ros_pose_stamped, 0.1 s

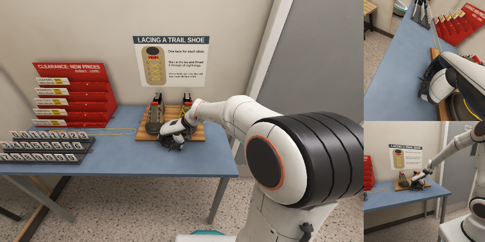R 526 223 -2, -1 0 -100, 35 94 0, 3, tips 24 49 155, 25 85 156, 9 62 105, -14 57 94, -30 56 84. Base. Camera 27 158 587, 78 1 -63, 2 -100 0
pose: {position: {x: 0.5263, y: 0.2228, z: -0.0024}, orientation: {x: -0.178, y: -0.984, z: -0.001, w: 0.004}}
gripper: {position: 0.0032}
thumb: {thumb_x: 0.0244, thumb_y: 0.0488, thumb_z: 0.1548}
index: {index_x: 0.0254, index_y: 0.0849, index_z: 0.1561}
middle: {middle_x: 0.0087, middle_y: 0.0615, middle_z: 0.1053}
ring: {ring_x: -0.0141, ring_y: 0.0568, ring_z: 0.0936}
little: {little_x: -0.0302, little_y: 0.0560, little_z: 0.0842}
base: {forward: 0.0000, left: 0.0000, turn_left: 0.000}

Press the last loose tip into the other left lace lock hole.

pose: {position: {x: 0.5258, y: 0.2227, z: -0.0044}, orientation: {x: -0.178, y: -0.984, z: 0.000, w: 0.004}}
gripper: {position: 0.0040}
index: {index_x: 0.0251, index_y: 0.0854, index_z: 0.1567}
middle: {middle_x: 0.0086, middle_y: 0.0616, middle_z: 0.1055}
ring: {ring_x: -0.0141, ring_y: 0.0573, ring_z: 0.0932}
little: {little_x: -0.0298, little_y: 0.0560, little_z: 0.0844}
